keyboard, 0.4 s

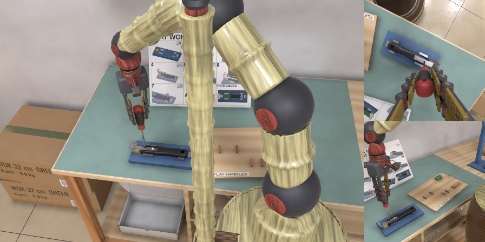R -197 872 933, 0 100 0, -95 0 -30, 31. Camera 1080, -4 70 72, 100 6 0

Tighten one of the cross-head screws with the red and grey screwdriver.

> w1 e45 x31
